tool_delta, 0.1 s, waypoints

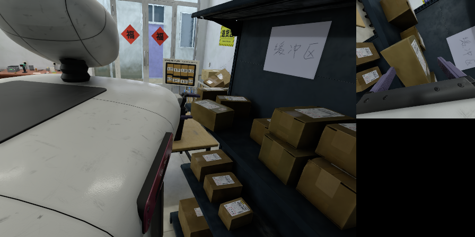R 93 303 878, 86 15 50, 22 -97 -10, 110. Base. Camera 901, 2 39 92, 100 -5 0

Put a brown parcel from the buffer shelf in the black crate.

R485475502490504485500 B500500500
